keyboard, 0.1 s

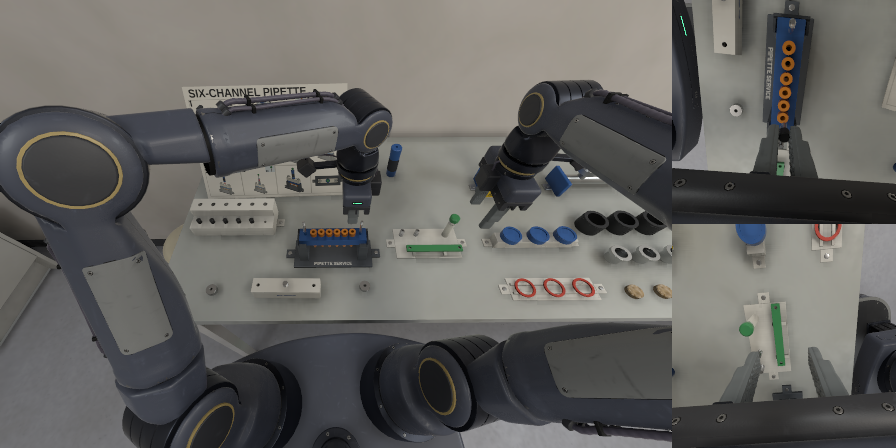R 293 429 328, 0 100 1, 1 1 -100, 50. L 34 455 338, -1 100 -1, -1 1 100, 10. Base. Head -6 55. Camera 1406, 0 82 57, 100 0 0

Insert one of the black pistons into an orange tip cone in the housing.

L> f7 x10
